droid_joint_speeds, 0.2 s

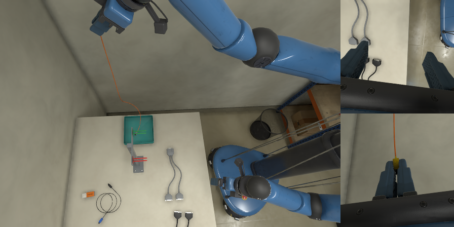R joints 12 99 36 -10 -94 2, 804 -411 767, 58 -31 -75, 36 93 -10, 9. L joints -27 9 113 5 -108 97, 459 0 217, 17 -18 -97, -90 36 -23, 94. Torso joints 786. Camera 760 -9 1117, -16 -38 -91, -96 26 6

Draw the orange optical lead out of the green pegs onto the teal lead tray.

[0.00, 0.00, 0.00, 0.00, 0.00, 0.00, 1.00, 0.00, 0.00, 0.00, 0.00, 0.00, 0.00, 0.00, 0.000]
